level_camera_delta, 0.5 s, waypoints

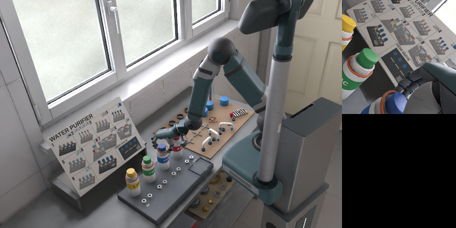R -105 1011 1176, -19 97 11, -93 -22 31, 51, tips 15 12 124, 21 78 125, 4 78 125. Base. Camera 1166, -4 57 82, 100 6 0

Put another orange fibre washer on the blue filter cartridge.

R495506502493500481486t500511499i500493499m500496499 B500500500
